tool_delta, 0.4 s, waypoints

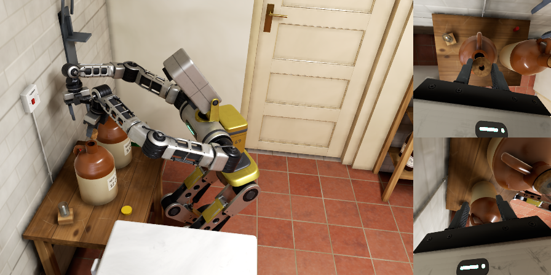R -517 1042 1439, 12 97 -20, 87 0 49, 60. L -423 995 1271, -32 94 10, 29 -1 96, 40. Base. Camera 1984, 3 62 78, 100 -5 0

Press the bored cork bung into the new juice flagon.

R500500500 L508495520501501500490 B500500500
